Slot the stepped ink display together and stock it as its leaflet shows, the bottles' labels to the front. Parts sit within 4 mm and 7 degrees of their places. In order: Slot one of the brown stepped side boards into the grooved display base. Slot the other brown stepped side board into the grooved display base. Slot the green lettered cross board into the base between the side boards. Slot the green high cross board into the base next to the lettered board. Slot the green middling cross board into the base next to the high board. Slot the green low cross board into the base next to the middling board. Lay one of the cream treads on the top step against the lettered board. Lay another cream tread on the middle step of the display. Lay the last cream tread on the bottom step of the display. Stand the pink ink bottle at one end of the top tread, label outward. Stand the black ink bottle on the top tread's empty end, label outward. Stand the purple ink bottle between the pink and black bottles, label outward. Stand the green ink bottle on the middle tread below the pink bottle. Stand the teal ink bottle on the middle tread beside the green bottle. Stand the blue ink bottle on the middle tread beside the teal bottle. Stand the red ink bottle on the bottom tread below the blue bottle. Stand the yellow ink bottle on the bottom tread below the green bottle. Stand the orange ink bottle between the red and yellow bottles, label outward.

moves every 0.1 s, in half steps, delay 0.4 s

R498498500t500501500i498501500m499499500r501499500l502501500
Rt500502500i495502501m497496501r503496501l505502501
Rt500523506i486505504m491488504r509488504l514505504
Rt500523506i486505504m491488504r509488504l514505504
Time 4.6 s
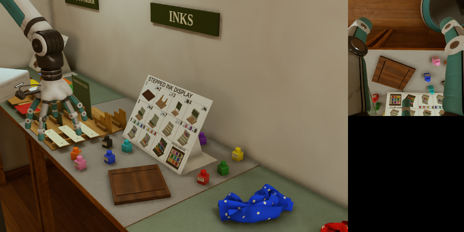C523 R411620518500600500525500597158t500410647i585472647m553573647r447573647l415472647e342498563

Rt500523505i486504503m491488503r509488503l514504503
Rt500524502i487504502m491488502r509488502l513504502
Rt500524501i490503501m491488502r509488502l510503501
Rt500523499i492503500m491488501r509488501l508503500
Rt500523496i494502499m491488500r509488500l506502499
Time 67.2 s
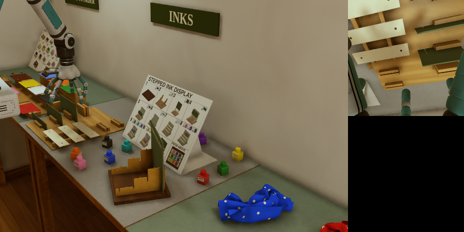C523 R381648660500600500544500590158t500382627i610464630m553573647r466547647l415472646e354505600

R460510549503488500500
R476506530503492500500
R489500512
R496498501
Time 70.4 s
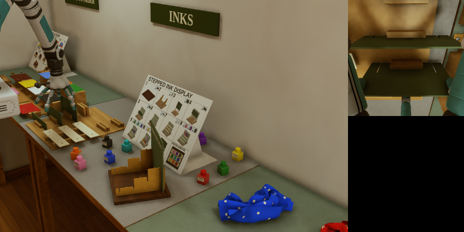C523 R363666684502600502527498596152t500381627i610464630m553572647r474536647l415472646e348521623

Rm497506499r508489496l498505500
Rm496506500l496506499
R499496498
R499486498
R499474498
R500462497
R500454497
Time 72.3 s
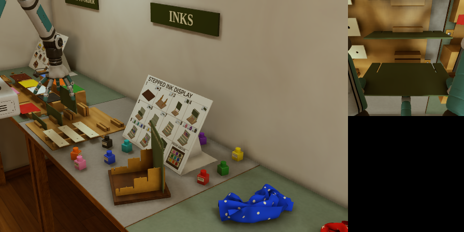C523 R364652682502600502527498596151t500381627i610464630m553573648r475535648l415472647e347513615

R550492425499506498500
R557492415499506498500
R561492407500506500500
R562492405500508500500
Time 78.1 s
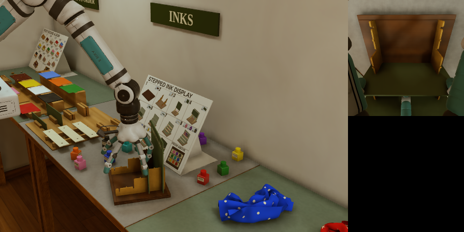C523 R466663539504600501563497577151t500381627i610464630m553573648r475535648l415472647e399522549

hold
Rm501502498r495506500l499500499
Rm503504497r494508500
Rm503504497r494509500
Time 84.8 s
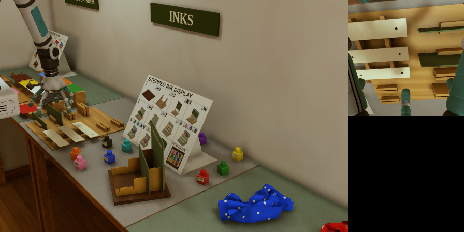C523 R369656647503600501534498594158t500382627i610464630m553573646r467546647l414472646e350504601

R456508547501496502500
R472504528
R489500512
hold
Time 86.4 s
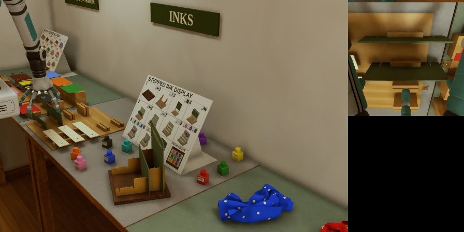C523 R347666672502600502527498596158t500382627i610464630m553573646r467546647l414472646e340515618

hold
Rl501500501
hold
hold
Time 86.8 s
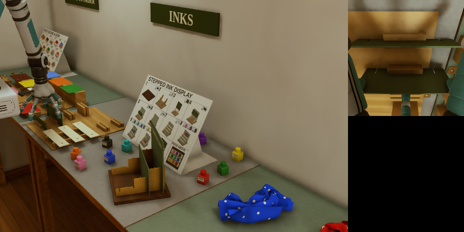C523 R348673672502600502527498596158t500382627i610464630m553573646r467546647l414472646e341520623

hold
R502498493
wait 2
Rl499500500
hold
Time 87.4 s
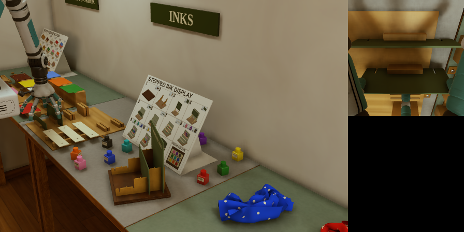C523 R348672672502600502527498596158t500382627i610464630m553573646r467546647l415472647e341520623

Rr507491500
Rr506492501
Rr506492501
Rr506492500
Rr506491499
Rr507491499
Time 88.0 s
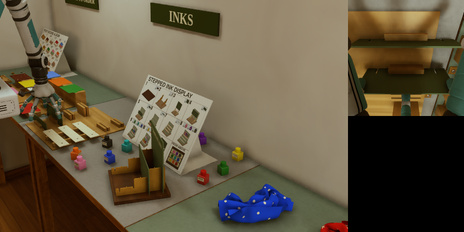C523 R348672672502600502527498596158t500382627i610464630m553573646r470542647l414472647e341520623

Rm499500501r507490497l498500498
Rm498501501r508489497l494501497
Rm497503501l494503497
Rm496504500r508489496l494505497
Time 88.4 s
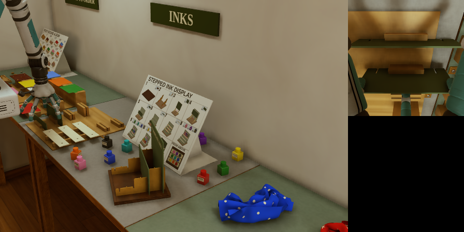C523 R348672672502600502527498596152t500381627i610464630m554572646r475535648l415471647e341520623

R500498497m495505499l494506497
Rm496509496r509489496l495507498
hold
R499496498
R499488498
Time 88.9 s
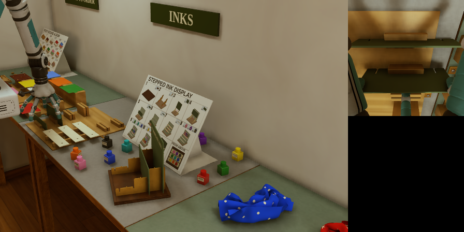C523 R348672672502600502527497596151t500381627i610464630m554572648r475534648l414471646e341520623

R500478497
R500468497
R500462497
R499466498
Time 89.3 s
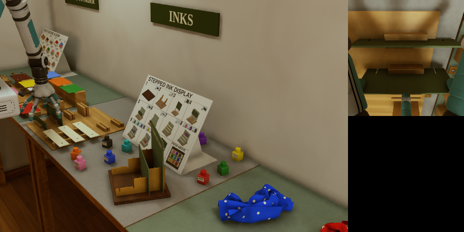C523 R348672672502600502527498596152t500381627i610464630m553573646r475535648l414472645e341520623

R499474498
R500484497
hold
hold
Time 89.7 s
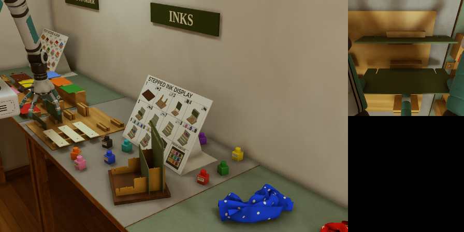C523 R348666672502600502527498596152t500381627i610464630m553573646r475535648l414472645e341516619

hold
R504488492500502500500
R510476484
R522474467500502500500
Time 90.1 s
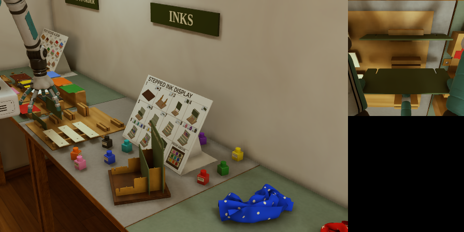C523 R348663672502600502527498596152t500381627i610464630m553573646r475535648l414472645e340514617

R532478453500504500500
R538484448500504500500
R539490447500504500500
R543496439500506500500
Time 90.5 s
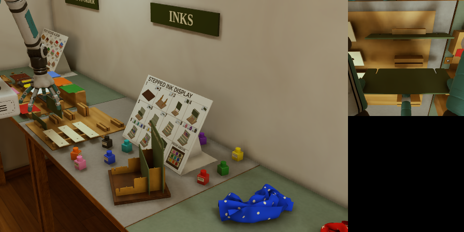C523 R349661671502600502527498596152t500381627i610464630m553573646r475535648l414472645e341512615

R548496432502506499500
R558496422499506498500
R564494414499508498500
R566494410500508500500
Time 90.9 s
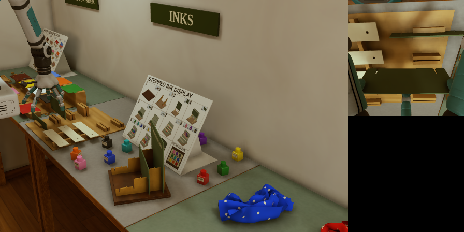C523 R359658659502600502531498595152t500381627i610464630m553573646r475535648l414472645e344508608

R566496410500508500500
R566496410499508498500
R566496410499506498500
R566496410499506498500
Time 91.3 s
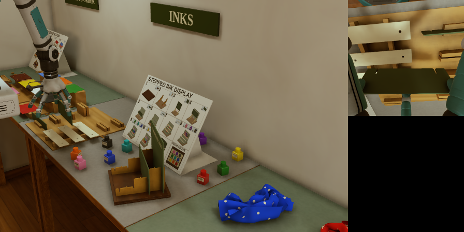C523 R372657642502600502536498593152t500381627i610464630m553574646r475535648l414472645e350504600

R566496410499508498500
R567494412500508497500
R566494410499508498500
R567496409499508498500
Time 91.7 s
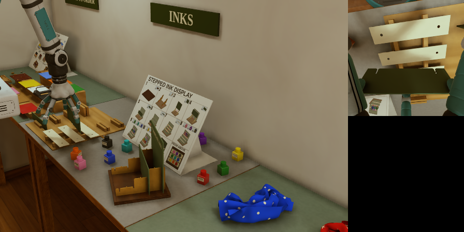C523 R386656623502600502540497591152t500381627i610464630m553574646r475535648l414472645e357501590

R569496410499508498500
R569496410499508498500
R566496410499508498500
R566496410499508498500
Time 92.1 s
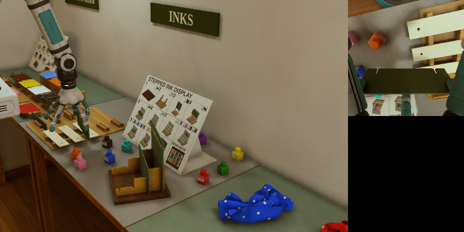C523 R401656604502600502546497589152t500381627i610464630m553574646r475535648l414472645e363500581

R569496410499508498500
R569496410499508498500
R569496410499508498500
R569494410499508498500
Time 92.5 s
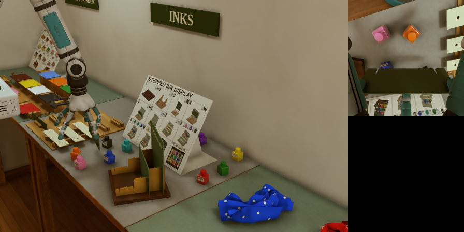C523 R415655585503600502551497586152t500381627i610464630m553574646r475535648l414472645e370501571

R567496412497508500500
R567496412497508500500
R566496413499506498500
R561496417499506498500
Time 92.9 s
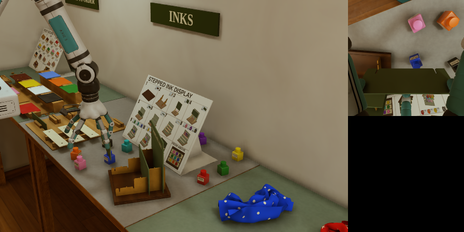C523 R430654566503600502556496583152t500381627i610464630m553574646r475535648l414472645e376503562

R556496426499506498500
R543496445499506498500
R525496464
R509496482
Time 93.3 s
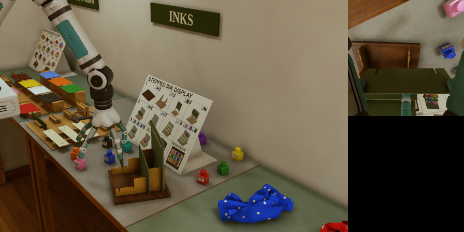C523 R445654547503600502560497580152t500381627i610464630m553574646r475535648l414472645e383508554

R502496496
R498498501
hold
hold
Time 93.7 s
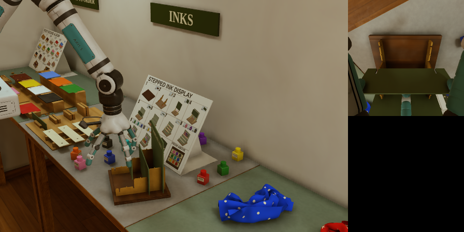C523 R453653536504600501563497578152t500381627i610464630m553574646r475535648l414472645e388512548

hold
R496498501
R497498503
R497498503
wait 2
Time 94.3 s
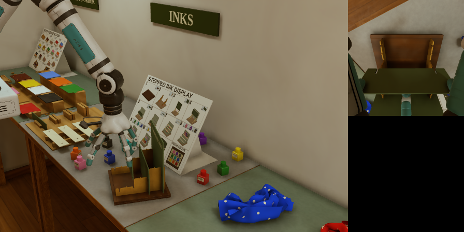C523 R453653536504600501563497578152t500381627i610464630m553574646r475535648l414472645e388512548

hold
R499510498
R499522498502500499500
R497528500
R497530500
